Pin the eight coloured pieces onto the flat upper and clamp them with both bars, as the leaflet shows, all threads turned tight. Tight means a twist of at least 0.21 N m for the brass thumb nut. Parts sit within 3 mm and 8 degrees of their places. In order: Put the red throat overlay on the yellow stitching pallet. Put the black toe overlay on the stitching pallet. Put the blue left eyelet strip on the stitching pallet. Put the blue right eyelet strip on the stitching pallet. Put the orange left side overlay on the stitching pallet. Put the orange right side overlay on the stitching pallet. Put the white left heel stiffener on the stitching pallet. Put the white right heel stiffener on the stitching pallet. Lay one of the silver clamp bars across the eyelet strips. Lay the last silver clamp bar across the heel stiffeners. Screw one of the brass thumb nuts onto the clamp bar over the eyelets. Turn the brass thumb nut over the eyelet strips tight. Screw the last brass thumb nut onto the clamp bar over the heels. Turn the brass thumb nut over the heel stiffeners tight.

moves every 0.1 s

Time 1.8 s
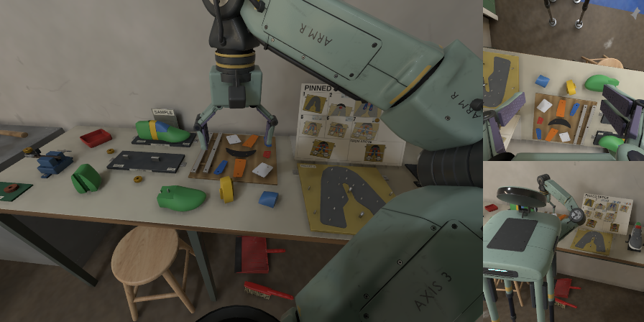C539 R496553334500600500400500496120e563529284

hold
B503502500
B509508500
B519517500
B528525500
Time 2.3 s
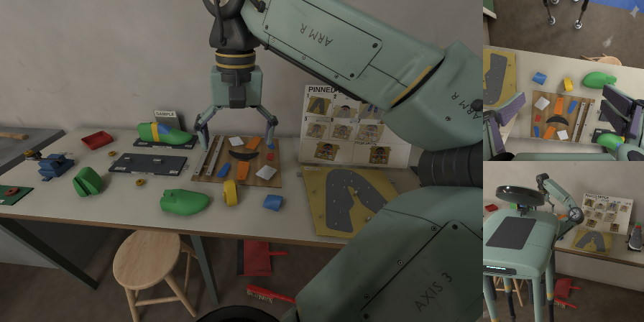C539 R496553334500600500400500496120e564529283

B535531500
B541536500
B544539500
B544539500
B541537499
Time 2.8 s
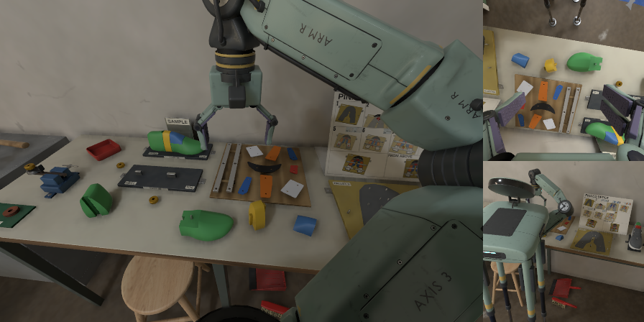C539 R496554334500600500400500496120e565529282

B537533499
B532528500
B525521500
B516514500
hold
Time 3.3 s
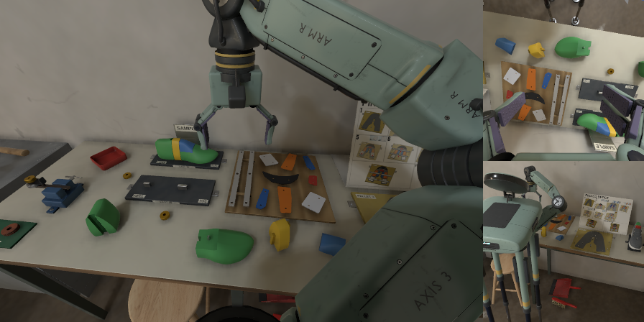C539 R496554334500600500400500496120e563529284

hold
hold
hold
hold
hold
hold
